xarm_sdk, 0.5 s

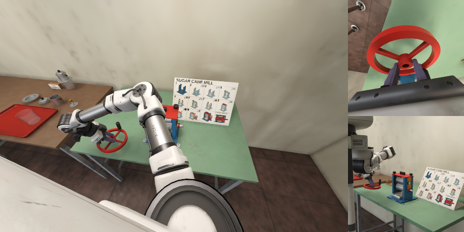R 476 479 93, 34 -27 -90, 58 81 -3, 35. Base. Camera 246 26 670, 64 22 -73, 32 -95 0
arm.set_servo_cartesian([475.9, 479.0, 92.7, -178.3, 25.9, 145.0])
arm.set_gripper_position(273)
base.move(0.0, 0.0, 0.0)

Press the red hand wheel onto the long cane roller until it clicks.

arm.set_servo_cartesian([472.3, 325.0, 124.8, -173.6, 18.5, 133.4])
arm.set_gripper_position(0)
base.move(0.2, 0.0, 0.0)
